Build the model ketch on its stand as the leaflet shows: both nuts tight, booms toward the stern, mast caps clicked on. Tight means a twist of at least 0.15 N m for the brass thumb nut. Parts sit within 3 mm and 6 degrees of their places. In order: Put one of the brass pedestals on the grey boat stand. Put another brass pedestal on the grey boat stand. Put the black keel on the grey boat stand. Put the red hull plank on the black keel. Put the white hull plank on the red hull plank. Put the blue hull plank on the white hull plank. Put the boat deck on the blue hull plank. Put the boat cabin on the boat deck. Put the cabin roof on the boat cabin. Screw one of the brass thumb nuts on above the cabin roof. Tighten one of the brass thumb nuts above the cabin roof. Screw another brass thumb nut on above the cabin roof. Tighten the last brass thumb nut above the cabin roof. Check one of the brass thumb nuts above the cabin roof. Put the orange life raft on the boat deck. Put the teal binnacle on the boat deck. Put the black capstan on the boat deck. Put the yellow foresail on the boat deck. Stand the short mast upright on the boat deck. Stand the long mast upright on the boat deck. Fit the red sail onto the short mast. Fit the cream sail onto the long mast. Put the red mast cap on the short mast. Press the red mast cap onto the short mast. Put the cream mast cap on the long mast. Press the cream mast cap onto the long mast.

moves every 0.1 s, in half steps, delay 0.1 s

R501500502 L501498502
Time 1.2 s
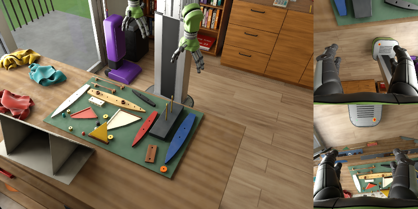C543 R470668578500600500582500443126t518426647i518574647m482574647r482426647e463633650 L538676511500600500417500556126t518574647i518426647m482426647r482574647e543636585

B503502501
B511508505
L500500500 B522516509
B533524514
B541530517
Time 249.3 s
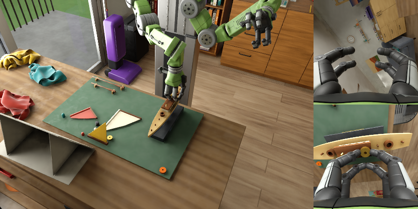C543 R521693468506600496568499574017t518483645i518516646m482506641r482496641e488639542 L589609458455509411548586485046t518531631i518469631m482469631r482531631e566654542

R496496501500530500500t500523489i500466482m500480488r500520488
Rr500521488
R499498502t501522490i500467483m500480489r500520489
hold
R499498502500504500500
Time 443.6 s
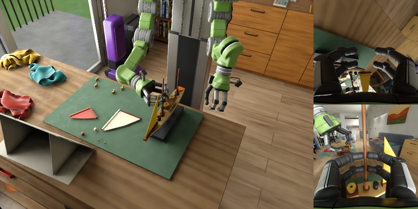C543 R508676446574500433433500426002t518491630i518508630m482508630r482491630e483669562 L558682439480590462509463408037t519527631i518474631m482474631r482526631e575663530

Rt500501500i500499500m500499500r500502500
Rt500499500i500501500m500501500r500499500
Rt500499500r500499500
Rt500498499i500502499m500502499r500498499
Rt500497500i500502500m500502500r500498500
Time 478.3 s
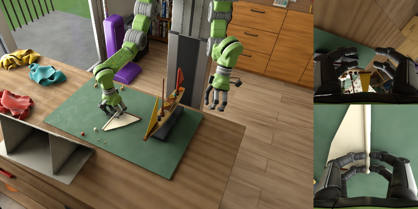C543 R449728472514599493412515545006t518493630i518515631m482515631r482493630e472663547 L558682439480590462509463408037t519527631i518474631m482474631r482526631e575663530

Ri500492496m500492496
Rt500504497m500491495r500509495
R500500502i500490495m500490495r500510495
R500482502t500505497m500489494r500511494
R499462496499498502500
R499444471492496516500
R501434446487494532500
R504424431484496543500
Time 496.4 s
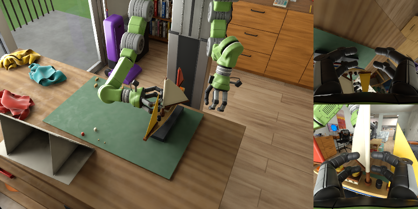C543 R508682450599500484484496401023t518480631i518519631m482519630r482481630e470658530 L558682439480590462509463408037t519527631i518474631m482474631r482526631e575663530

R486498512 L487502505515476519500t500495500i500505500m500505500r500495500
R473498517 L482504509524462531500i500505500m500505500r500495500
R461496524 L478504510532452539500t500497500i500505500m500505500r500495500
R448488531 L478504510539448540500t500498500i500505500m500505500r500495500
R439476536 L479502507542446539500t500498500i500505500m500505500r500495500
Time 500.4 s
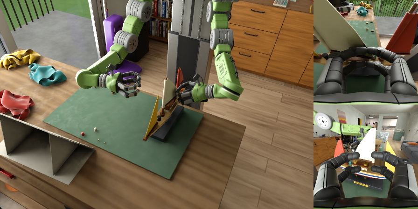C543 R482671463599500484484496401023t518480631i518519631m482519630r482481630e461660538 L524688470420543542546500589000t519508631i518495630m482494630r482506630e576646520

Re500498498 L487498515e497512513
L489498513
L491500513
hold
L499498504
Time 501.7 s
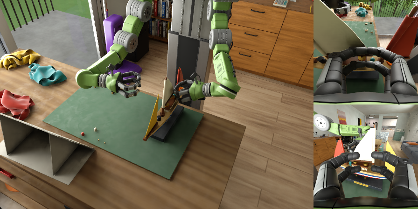C543 R482671463599500484484496401023t518480631i518519631m482519630r482481630e461660538 L525687470420543541546501589000t519508631i518495630m482494630r482506630e576647520

L573478435470494513500
L574466424453492518500
L573458420441490519500
L572450425433488514500
L574444431429488511500
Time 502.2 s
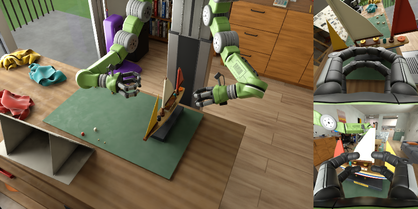C543 R482671462599500484484496401023t518480631i518519631m482519630r482481630e461660538 L545678449411543515536546581000t519508631i518495630m482494630r482506630e582648515

L577442438424488508500
L581438445423488504500
L582434455421486499500
L582432466422486492500
L583432476422486486500
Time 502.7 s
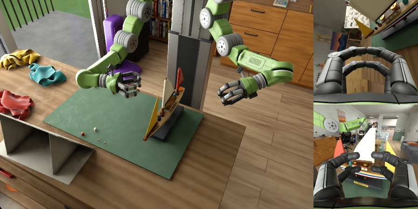C543 R482671462599500484484496401023t518480631i518519631m482519630r482481630e461660538 L569660433412537471530592527000t519508631i518495630m482494630r482506630e587652516

L583430486423486482500
L580430497426486477500r500498499
L575430504427486472500
L573432513430486468500
L569430522431484463500
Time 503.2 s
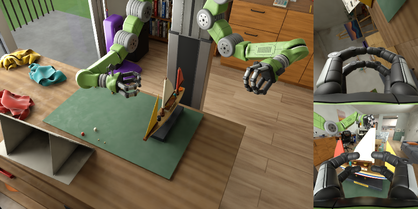C543 R482671463599500484484496401023t518480631i518519631m482519630r482481630e461660538 L589642431425528441550583475000t519508631i518495630m482494630r482506630e589655522

L565432529434484458500t500499499
L558434535438484455500
L551438541441482453500
L544444545447482451500i500502499m500502499
L535456543454484456500
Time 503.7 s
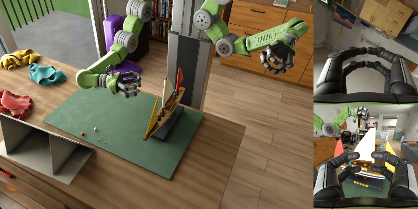C543 R482671463599500484484496401023t518480631i518519631m482519630r482481630e461660538 L605625440446515417582531452000t519508630i518495630m482494630r482506630e587659529

L526470539464488461500
L515488529474492471500
L509502518483494481500
L504506509492496492500
hold
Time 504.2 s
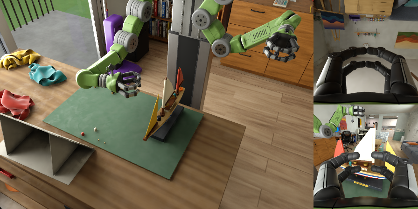C543 R482671463599500484484496401023t518480631i518519631m482519630r482481630e461660538 L610622446456508411590500456000t519508630i518495630m482494630r482506630e583662533

hold
Lr500499499
Rt500494506i500506506m500506506r500494506
Rt500479514i500523515m500523515r500477515 L501498504
Rt500461516i500542516m500542517r500458517
Rt501456509i500546509m500546509r500454509 Lr500498499
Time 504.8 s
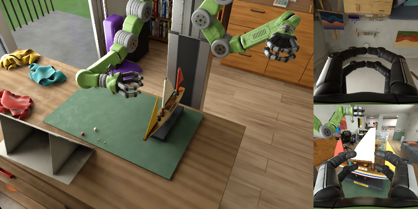C543 R482671463599500484484496401068t518458646i518542646m482542646r482458646e461660538 L610622446456508411590500456000t519508630i518495630m482494630r482507630e583662533

Ri500531501
Rt500484498i500514498m500515498
Rr500495498
Ri500502499r500498499
R500496502501500498500t500505499i500498499m500497499r500502499
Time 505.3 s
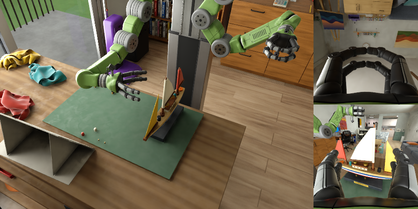C543 R482671463599500484484496401126t518426647i518573647m482574647r482426647e461660538 L610622446456508411590500456000t519508630i518495630m482494630r482507630e583662533

R498486500501502485500t500511500i500492500m500491500r500508500
R496474499501506471500t500512500i500489500m500489500r500512500
R491460496505510452500t500510500i500489500m500489500r500511500
R484448492505514437500t500506500i500489500m500489500r500511500 Lr500497499
R472442488505516429500t500505500i500489500m500490500r500511500
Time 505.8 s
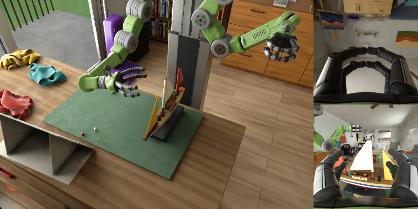C543 R480662461592468477478506403101t518442647i518559647m482559647r482441647e461661539 L610622446456508411590500456000t519508630i518495630m482494630r482507630e583662533

R462444489506516424500t500504500i500489500m500489500r500511500
R454452489506516422500t500505500i500489500m500489500r500511500
R445458487504516423500t500507500i500489500m500489500r500511500e527514508
R439468486504516423500t500508500i500489500m500489500r500511500e531514507
R436480489503516421500t500509500i500489500m500489500r500512500e535512508
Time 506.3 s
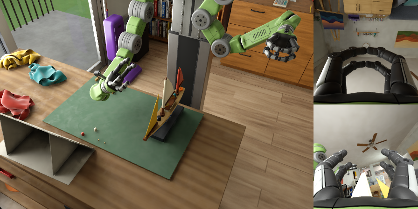C543 R465648456547419465476527407075t518451647i518542647m482542647r482458647e467664540 L610622446456508411590500456000t519508630i518495630m482494630r482506630e583662533

R432492490501516421500t500509500i500488500m500488500r500512500e536508506
R430504492501516421500t500509500i500488500m500488500r500512500
R432516492501516421500t500509500i500487500m500487500r500513500
R434526491501516421500t500512500i500494500m500493500r500506500
R436534491499516422500t500512499i500494499m500494499r500506499
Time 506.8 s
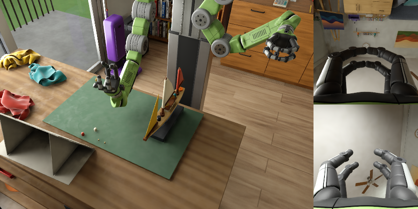C543 R445649453478410462488541410043t518466647i518525647m482525647r482476647e476666541 L610622446456508411590500456000t519508630i518495630m482494630r482506630e583662533

R440544492499516422500t500513500m500496500r500503500
R446554489501518421500t500506498i500487497m500487497r500512497
R451562485501518421500t500501500i500498500m500498500r500501500
R458566481504516423500t500503499i500498499m500497499r500503499
R462570478504514423500t500502501i500504501m500504501r500496501
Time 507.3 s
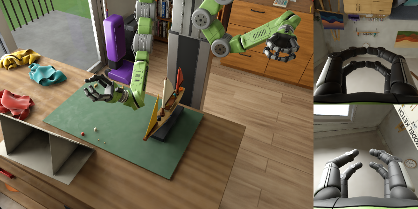C543 R428666450420448470505544410025t518477646i518518646m482518646r482482646e484662536 L610622446456508411590500456000t519508630i518495630m482494630r482506630e583662533

R465572476505512420500
R470570470507510420500
R472568468507506420500
R469566466507504420500m500501500 Li500503499
R465562465505500420500
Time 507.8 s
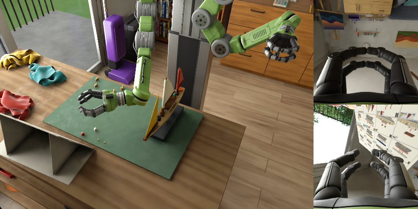C543 R419687441404515477527537411026t518479647i518520646m482520647r482479646e484655529 L610622446456508411590500456000t519508630i518495630m482494630r482506630e583662533

R461558468501494421500 Lr500498499
R460560481499490422500
R463558493498488424500
R475558508498488435500
R490556519497490447500
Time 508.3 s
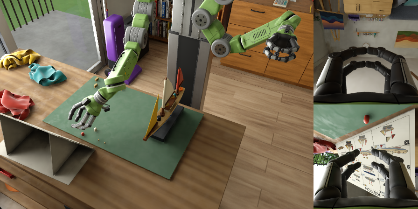C543 R411705436436571471550510414026t518479647i518521646m482521646r482479646e472649528 L610622446456508411590500456000t519509630i518496630m482494630r482507630e583662533

R501546520499492463500
R506530515501494479500
R505516511500498490500
hold
hold
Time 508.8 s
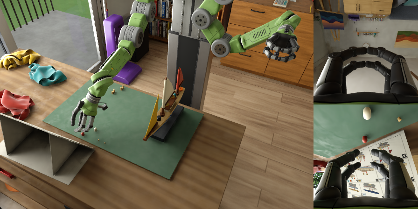C543 R412713439452581468554500416026t518479647i518521646m482521646r482479646e469650531 L610622446456508411590500456000t519509630i518496630m482494630r482507630e583662533

hold
R501516506502500500500
R504532507
R503538505
R502534501 Li500502499
R500528502
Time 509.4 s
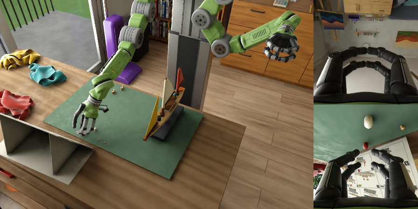C543 R413719440452582469554500416026t518479647i518521646m482521646r482479646e469651530 L610622446456508411590500456000t519509630i518496630m482494630r482507630e583662533

R500520502
R501510504
R501502504
hold
Ri500501501
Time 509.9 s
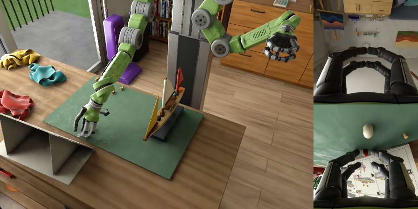C543 R413723440452582469554500416025t518479647i518520646m482521646r482479646e469651529 L610622446456508411590500456000t519509630i518496630m482494630r482507630e583662533

Rt500503500i500499501m500497500r500502500
Rt500506500i500496500m500495500r500504500
Ri500495500r500504500
Rt500506500i500495500m500495500r500504500
Rt500506500i500495500m500495500r500504500
Rt500506500i500495500m500495500r500504500
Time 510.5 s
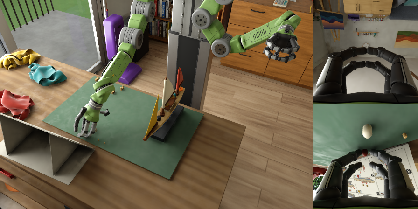C543 R413723439452582469554500416014t518486647i518517647m482515647r482484646e469651529 L610622446456508411590500456000t519509630i518496630m482494630r482507630e583662533

Rt500506500i500495500m500495500r500505500
Rt500506500i500495500m500495500r500505500
Rt500505500i500495500m500495500r500505500
Ri500495500m500495500r500505500
Ri500494500m500495500r500505500
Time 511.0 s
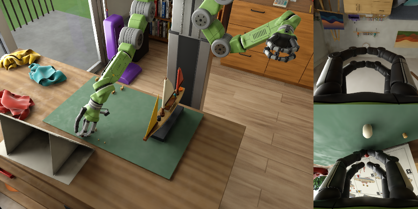C543 R413723439452582469554500416000t518495647i518511647m482508647r482491647e469651529 L610622446456508411590500456000t519509630i518496630m482494630r482507630e583662533

Ri500494500r500505500
Rt500502499i500497499m500498499r500502499
Rt500505497i500492496m500492496r500507496
Rt500509496i500488494m500487494r500512494
Rt500512494i500482491m500482491r500517491
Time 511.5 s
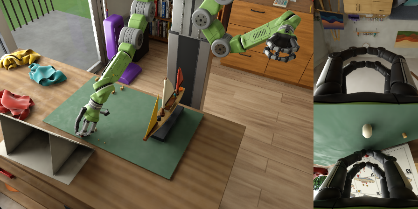C543 R413723439452582469554500416000t518496646i518508647m482505647r482493646e469651529 L610622446456508411590500456000t519509630i518496630m482494630r482507630e583662533

Ri500483492r500517492
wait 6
Rt500505498i500492497m500492497r500508497
Rt500502499i500496498m500496498r500504498
Rr500504498
Rt500506496i500490495m500490494r500510495
Rt500508495i500487494m500487493r500513493
R499498504t500502497i500493496m500494496r500507496
R499496504t500491500i500505499m500507499r500494499
Rt500484501i500512501m500515501r500487501
